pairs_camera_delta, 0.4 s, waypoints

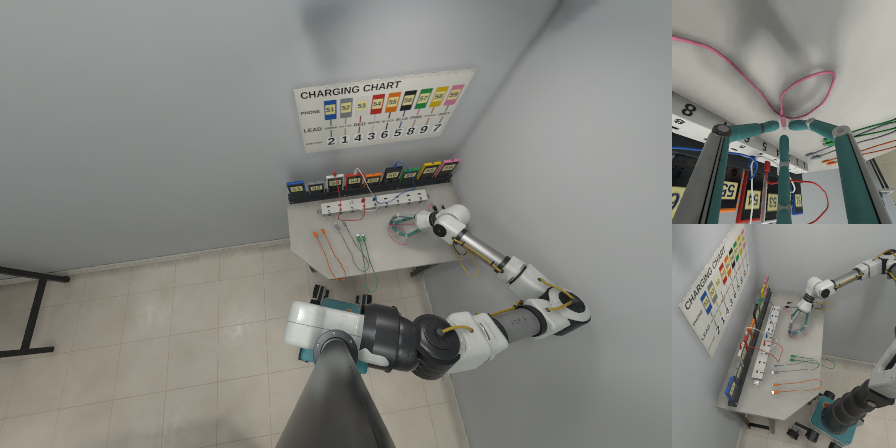R 261 0 1117, -53 7 85, -73 46 -50, 17, tips 0 -15 199, 13 7 199, -12 7 199. Base. Camera 1080, -1 -36 -93

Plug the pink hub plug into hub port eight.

position x=+0 y=+4 z=+16 rotation rx=+3.4 ry=-5.2 rz=+0.9 grip=+1 thumb thumb_x=+0 thumb_y=+0 thumb_z=+0 index index_x=+0 index_y=+0 index_z=+0 middle middle_x=+0 middle_y=+0 middle_z=+0 | base forward=+0 left=+0 turn_left=+0.0
